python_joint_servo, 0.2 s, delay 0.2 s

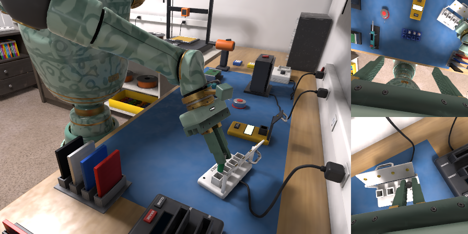R joints 103 33 -119 85 73 -64 104, 659 -244 96, 56 -16 -81, -26 -97 1, 13. L joints 130 13 -91 78 164 -127 113, 474 35 412, 0 0 -100, 0 -100 0, 110. Torso joints 290. Camera 736 -656 415, -38 79 -49, 89 45 4
right.servo_j([1.799, 0.575, -2.082, 1.488, 1.268, -1.119, 1.816])
right.gripper.move(0.013)
left.servo_j([2.274, 0.226, -1.586, 1.359, 2.861, -2.223, 1.973])
left.gripper.move(0.110)
torso.move(0.290)

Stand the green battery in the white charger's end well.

right.servo_j([1.786, 0.572, -2.082, 1.481, 1.255, -1.111, 1.818])
right.gripper.move(0.000)
